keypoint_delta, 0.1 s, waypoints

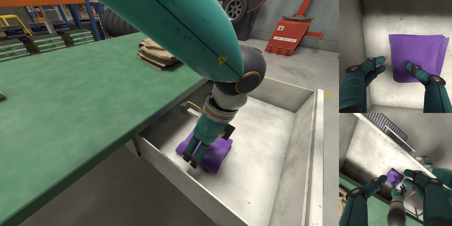R 300 69 179, -6 99 10, -1 10 -100, 36, tips 0 -27 145, 12 26 147, -12 26 147. L 82 324 191, -9 100 1, 66 6 75, 45, tips 0 31 146, 12 -30 147, -12 -30 147. Base. Head 0 43. Camera 1039, 0 68 73, 100 0 0

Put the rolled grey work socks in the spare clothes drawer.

R500500500499500504499500495t500500500i500501500m500501500 L502470502531503534468497464t500527500i500473500m500473500 B500500500
